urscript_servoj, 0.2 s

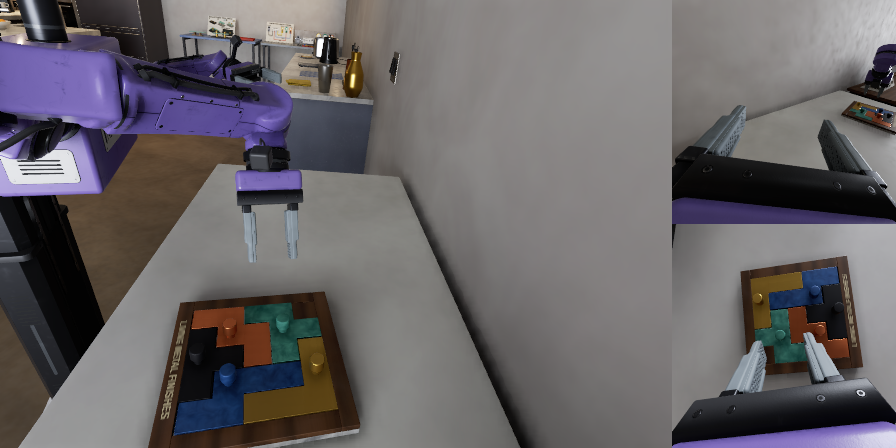R joints 152 66 26 122 45 118 92, 420 -415 161, 0 -49 -87, -100 -1 1, 50. L joints 138 111 48 128 -28 -39 121, 474 268 288, 63 -78 -7, -78 -61 -15, 94. Torso joints 746. Base. Camera 373 -857 482, 27 82 -51, 96 -26 9
servoj([2.6571, 1.1482, 0.4610, 2.1232, 0.7801, 2.0636, 1.5980]) # right
rq_move(120) # right
servoj([2.4080, 1.9382, 0.8358, 2.2357, -0.4898, -0.6723, 2.1186]) # left
rq_move(0) # left
set_torso([0.746])
set_base([0.000, 0.000, 0.0000])

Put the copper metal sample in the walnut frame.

servoj([2.5398, 1.0772, 0.5711, 2.0562, 0.8318, 1.8682, 1.4678]) # right
servoj([2.4084, 1.9382, 0.8356, 2.2353, -0.4887, -0.6732, 2.1182]) # left
set_base([0.000, 0.000, -0.0002])
